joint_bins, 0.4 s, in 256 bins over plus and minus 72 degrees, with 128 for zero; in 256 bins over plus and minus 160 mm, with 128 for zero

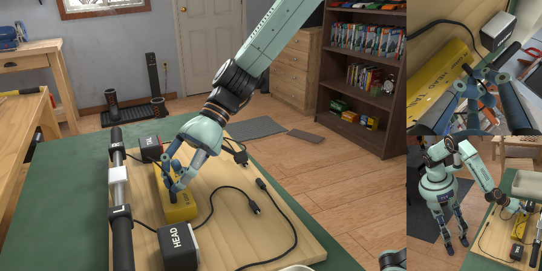R joints -14 46 87 88 35 -126, 621 311 88, 35 69 -63, 26 57 78, 14, tips 0 28 102, 8 0 143, -8 0 143. Torso joints 288. Base. Camera 383 753 440, 32 -84 -45, -95 -31 -8

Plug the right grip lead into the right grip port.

128 128 128 128 128 128 40 128 128 128 146 133 134 110 132 134 128 128 128 128
